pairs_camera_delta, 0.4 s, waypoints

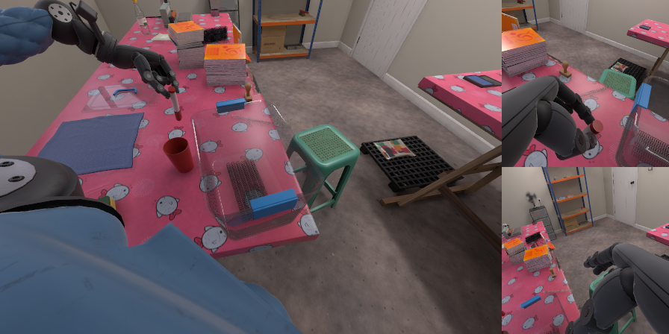R 190 -141 102, -62 12 78, 52 -68 52, 96, tips 17 -13 122, 29 106 124, 6 107 125, -18 107 121. L -218 -209 483, 53 76 36, -44 62 -65, 4, tips 15 -31 123, 24 -56 125, 6 -45 64, -14 -42 56. Camera 470, 0 -62 -78

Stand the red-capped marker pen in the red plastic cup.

R: position x=+0 y=+0 z=+0 rotation rx=+0.1 ry=+0.0 rz=+0.0 | L: position x=-9 y=+45 z=-58 rotation rx=-12.2 ry=+11.4 rz=-8.7 grip=-4 thumb thumb_x=+4 thumb_y=-15 thumb_z=-4 index index_x=-1 index_y=+15 index_z=-6 middle middle_x=+0 middle_y=+0 middle_z=+0 ring ring_x=+0 ring_y=+0 ring_z=+0
